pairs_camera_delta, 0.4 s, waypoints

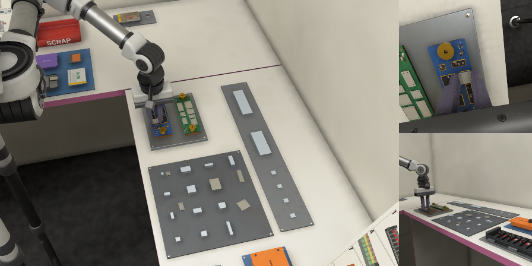R -132 -43 1394, 0 69 72, -97 17 -16, 18. Base. Camera 1018, 0 -69 -73

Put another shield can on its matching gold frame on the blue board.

position x=+0 y=+1 z=+1 rotation rx=-0.1 ry=-0.5 rz=-0.3 grip=-18 | base forward=+0 left=+0 turn_left=+0.0
